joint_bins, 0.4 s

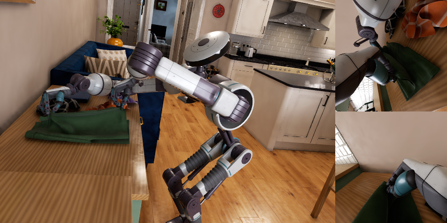R joints 85 58 -44 105 64 -40 66, 862 -231 913, 25 72 -64, 97 -22 14, 0, tips 21 45 153, 31 63 155, 6 61 153. L joints 149 -12 -98 111 74 -113 77, 511 -213 947, 23 68 -69, -92 38 7, 0, tips 22 -46 154, 29 -66 155, 3 -62 155. Torso joints 279. Base. Camera 949 1017 1436, -49 -80 -35, -87 46 15

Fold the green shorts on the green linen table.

126 129 128 128 129 132 128 0 128 128 128 128 128 128 128 128 128 124 125 128 126 124 124 129 0 128 128 128 128 128 128 128 128 128 128 128 128 128
